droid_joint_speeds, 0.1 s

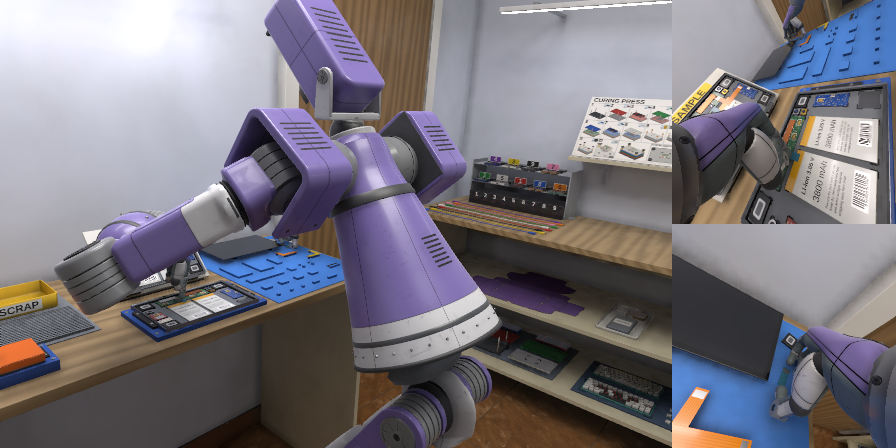R joints 75 43 -45 62 47 -50 23, 657 -367 799, 1 5 -100, 98 -17 0, 22, tips 17 21 106, 17 73 108, 6 43 74, -10 40 65. L joints 63 57 -52 117 57 -55 6, 461 150 834, 0 0 -100, -71 71 0, 0, tips 21 -44 80, 17 -48 125, 7 -43 74, -10 -40 66. Torso joints 415. Base. Camera -536 728 1316, 64 -72 -25, -74 -67 5

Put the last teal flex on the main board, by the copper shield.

[0.00, 0.00, 0.00, 0.00, 0.00, 0.00, 0.00, 0.84, 0.000, 0.010, 0.000, 0.000, -0.010, 0.000, 0.000, 0.000, 0.000, 0.000, 0.000, 0.000, 0.00, 0.00, 0.00, 0.00, 0.00, 0.00, 0.00, 1.00, 0.000, 0.000, 0.000, 0.000, 0.000, 0.000, 0.000, 0.000, 0.000, 0.000, 0.000, 0.000, 0.000, 0.000, 0.000, 0.00]
